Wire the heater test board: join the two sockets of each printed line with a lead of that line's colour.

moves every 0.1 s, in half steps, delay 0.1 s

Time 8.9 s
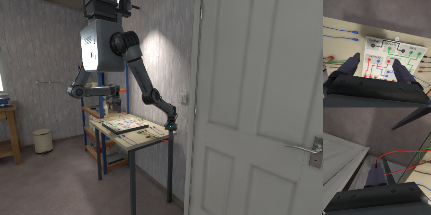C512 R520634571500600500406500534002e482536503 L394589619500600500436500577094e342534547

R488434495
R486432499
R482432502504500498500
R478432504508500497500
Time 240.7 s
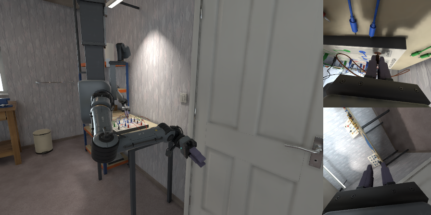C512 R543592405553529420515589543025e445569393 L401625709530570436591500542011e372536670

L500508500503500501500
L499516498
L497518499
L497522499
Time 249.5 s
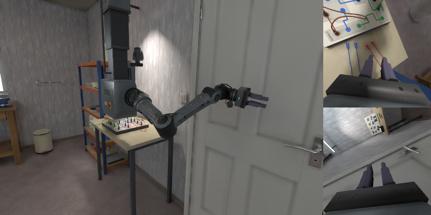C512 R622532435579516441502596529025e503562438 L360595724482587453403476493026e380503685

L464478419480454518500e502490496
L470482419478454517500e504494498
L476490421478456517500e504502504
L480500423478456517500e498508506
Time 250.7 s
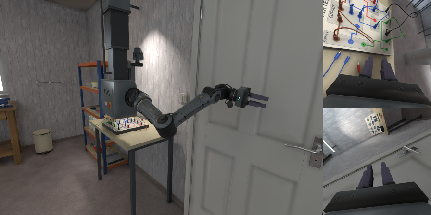C512 R622531435579516441502596529025e503562438 L367605707508573432419465453026e374509687

L562554576527528475500
L558546567527526479500
L549532555522522483500
L537520543516516486500
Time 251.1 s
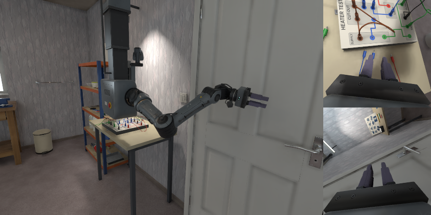C512 R622531435579516441502596529025e503562438 L380615722510583445407489466026e374516689

L525510531512512490500
L520504520510508494500
L518500518508506494500
L514500516506506494500
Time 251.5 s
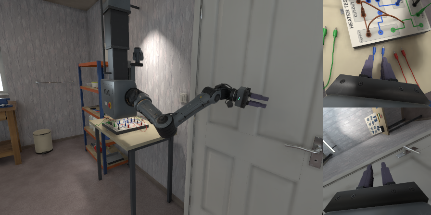C512 R622531435579516441502596529025e503562438 L386617728511587451404498474026e375517690

L508500510
hold
hold
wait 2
L507522474496498498500
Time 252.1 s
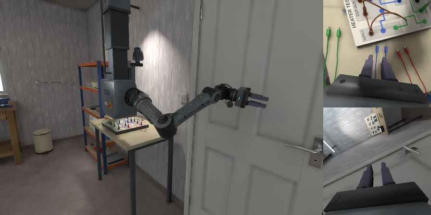C512 R622531435579516441502596529025e503562438 L387617730512587453403500476026e376517690

L513544450490494498500
L513558450482490496500
L511562464478488493500
L506552480484490496500
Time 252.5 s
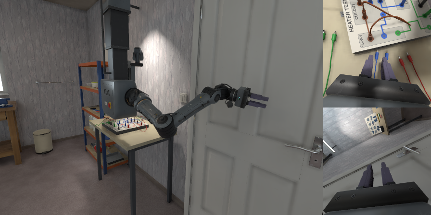C512 R621532435579516441502596529025e503562438 L389626722516583447404500472026e372522691

L500540492494494498500
L500530498
L500520500
L500510500
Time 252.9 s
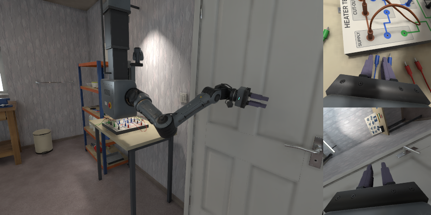C512 R622531435579516441502596529025e503562438 L390635719520579441406500467026e373531692

hold
hold
hold
L500500500500500500475
hold
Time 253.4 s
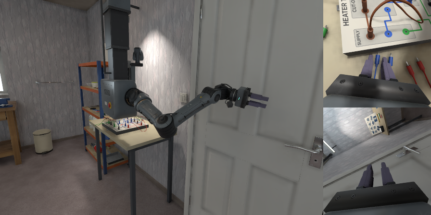C512 R622531435579516441502596529025e503562438 L390637719520579442406500467026e373531692

hold
hold
hold
hold
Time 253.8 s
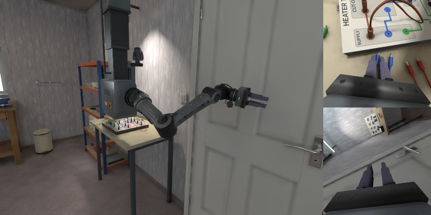C512 R622531435579516441502596529025e503562438 L390637719520579442406500467012e373531692

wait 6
L498482502
L496452504
L498438506506500502500
L498442502514500504500
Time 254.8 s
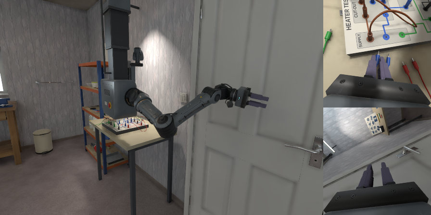C512 R622531435579516441502596529025e503562438 L389630719520579443406500467011e372528692

L498450496518502506500
L500454492518502508500
L504452492522506509500
L510448492528520507500
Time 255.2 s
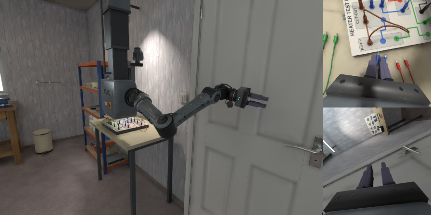C512 R622532435580516441502596529025e503562438 L389620719516587453406500467011e361519686

L514448488532534507500e471442465
L516454484532542507500e475442463
L516460482532542503500e471456463
L514468480532542499500
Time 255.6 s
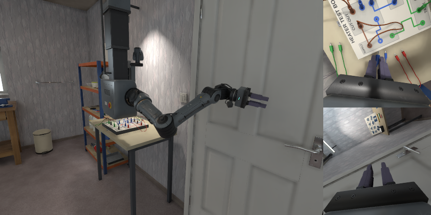C512 R622531435579516441502596529025e503562438 L393608716501597475400500494011e353508679

L515474476530544497500
L515478474528544495500
L515482474528544493500
L513486472526546491500
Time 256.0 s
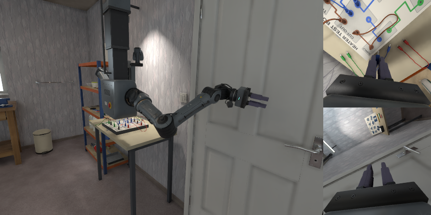C512 R622531435580516441502596529025e503562438 L396603710500600499404500528011e346500669

L511490468524546489500
L511494468522544485500
L511494468522546483500
L509496468520546482500
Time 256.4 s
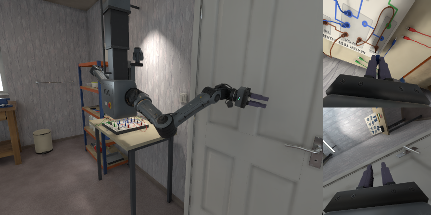C512 R622531435580516441502596529025e503562438 L398601703513598516420501560011e337495657

L507496468518546482500e463492437
L505498470516546480500e463498437
L505498472515548478500e463506443
L503498472511548476500
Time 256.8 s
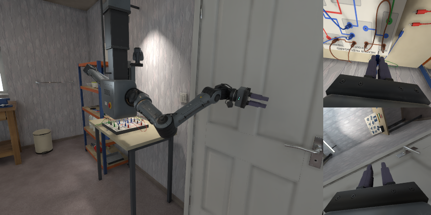C512 R622531435580516441502596529025e503563438 L400600696533592521446500584011e329494644

L501498474509548476500
L501500476509548476500
L501500478507548478500
L501502478503548478500
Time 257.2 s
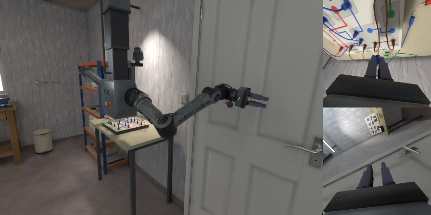C512 R622531435580516441502596529025e503562438 L400600691556582511481500598011e322497635

L500502480501550478500
L500502480499550478500
L500504482496550480500
L502506484494550480500
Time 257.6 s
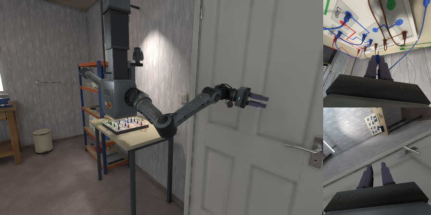C512 R622531435579516441502596529025e503562438 L400600687568573490514500599011e322500638

L502506486494550482500
L502508486494550486500
L502512488494552492500
L504516490496552496500
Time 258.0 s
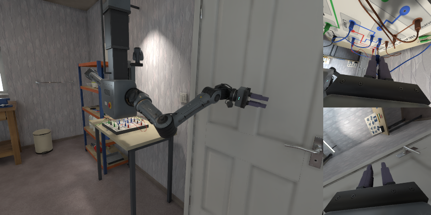C512 R622531435579516441502596529025e503562438 L400602683567563461551500586011e327504652

L504524492498550500500
L504538492500546500500
L502552494500536500500
L500556498500518500500
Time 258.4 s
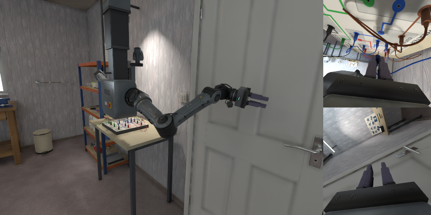C512 R622531435579516441502596529025e503562438 L401609681546560435582500558011e341506669

L500552500
L498538500
L498524500
L500510500
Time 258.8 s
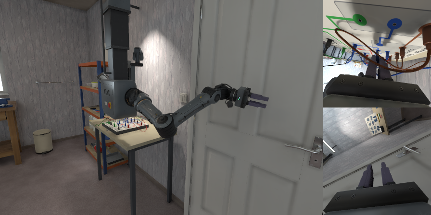C512 R622531435579516441502596529025e503562438 L401619681543560433584500554011e346513676

hold
hold
L500500500
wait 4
L500510500
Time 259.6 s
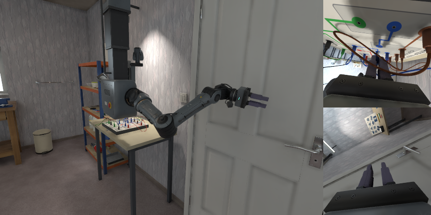C512 R622531435579516441502596529025e503562438 L401620681543561433584500554011e346514677

L500518500
L502518500
L502514500
L500512500502500500500
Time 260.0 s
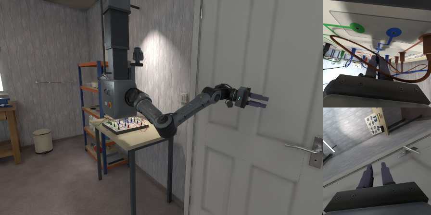C512 R622531435579516441502596529025e503562438 L401623681543560433584500554011e346517678

L500512500
L500508500
hold
hold
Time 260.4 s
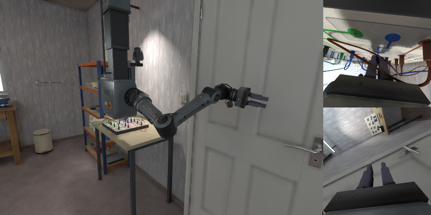C512 R622532435579516441502596529025e503562438 L401624681543561433584500554011e346518678

L500510500502500504500
L500516498504500504500
L498520498
L498522498
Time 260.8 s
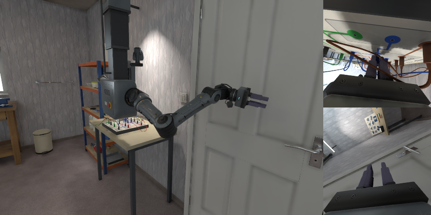C512 R622532435579516441502596529025e503562438 L401625681542562434584500554011e346518679

hold
L498514498
hold
hold
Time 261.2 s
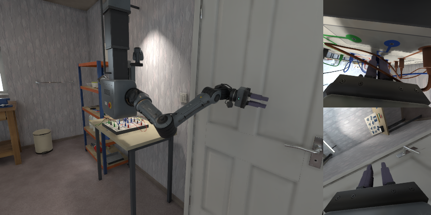C512 R622532435579516441502596529025e503562438 L401627681543561433584500554010e347520679

hold
L500506498
L502498500
hold
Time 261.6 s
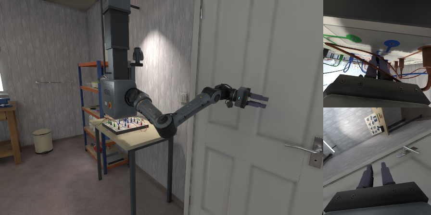C512 R622532435579516441502596529025e503562438 L401627681543561434584500554010e347520679

hold
hold
L502498500500500500515
hold
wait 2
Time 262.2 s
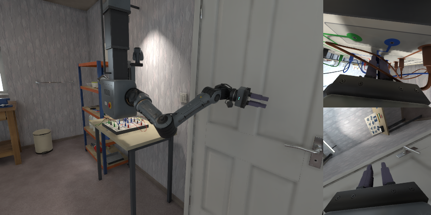C512 R622531435579516441502596529025e503562438 L401627681542563435584500554010e346519679

hold
L498500500
L496482510498498502500
L493452528494492508500
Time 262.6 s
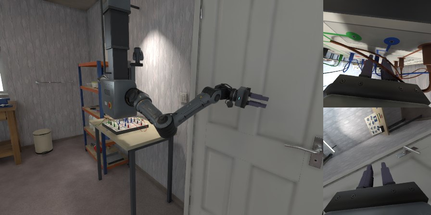C512 R622531435579516441502596529025e503562438 L401626681542563434584500554026e346519679

L497424540490484514500
L503408542485476522500
L509414536483470528500
L513432528483468532500
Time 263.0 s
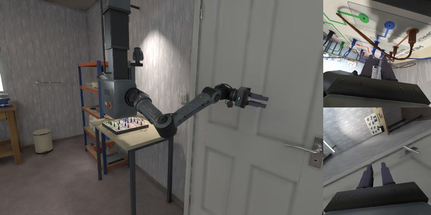C512 R622531435579516441502596529025e503562438 L401611689543563435576513563026e346511676

L513454526483468536500
L507478528485466538500
L503492530487468540500
L499498532489470542500
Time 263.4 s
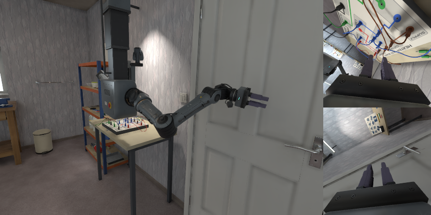C512 R622531435579516441502596529025e503562438 L403600695542567439551539577026e346507674

L495502534493470542500
L491502534497470542500
L489502534501470542500
L487502538503472544500
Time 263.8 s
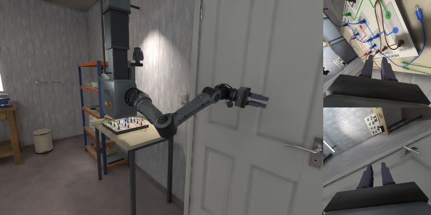C512 R622531435579516441502596529025e503562438 L402600703533575443516555582026e352506677

L485500538505474544500
L485498538507474544500
L485498536509474544500
L485504536511478546500e560480511
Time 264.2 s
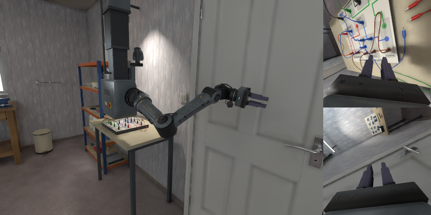C512 R622531435579516441502596529025e503562438 L399600711517586452479551584026e360503679

L485514536515480546500e566484514
L487528534517482546500
L489536528517484542500
L493538522517488538500
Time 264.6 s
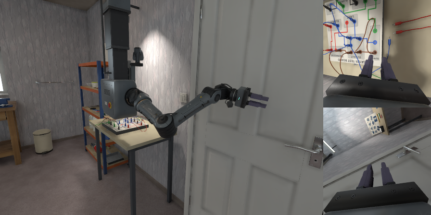C512 R622531435579516441502596529025e503562438 L396603719492592462451529582026e374500683

L498530518515492534500
L500522516513494530500
L502512510509496522500
L500504504506498510500
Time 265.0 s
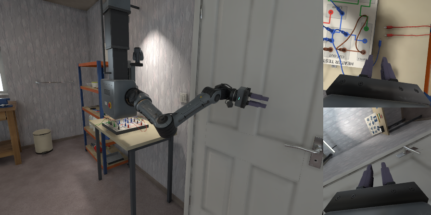C512 R622531435579516441502596529025e503562438 L395610723469591472440504580026e388503686

hold
L498500500
hold
hold
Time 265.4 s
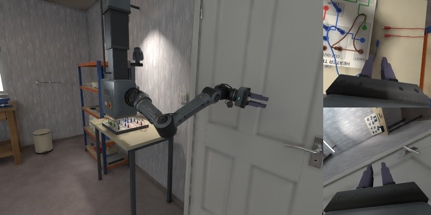C512 R622532435579516441502596529025e503562438 L395610724465590474439500579026e390504686

L478518483498500502500
L455538467494498506500
L443554457490498512500
L445564457488498516500
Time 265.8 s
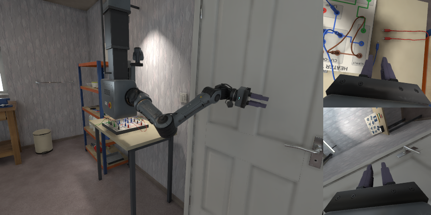C512 R622531435579516441502596529025e503562438 L390615720464589471438500579026e387505687

L461568469486498518500
L478566483486498518500
L490554494492498512500
L496540496
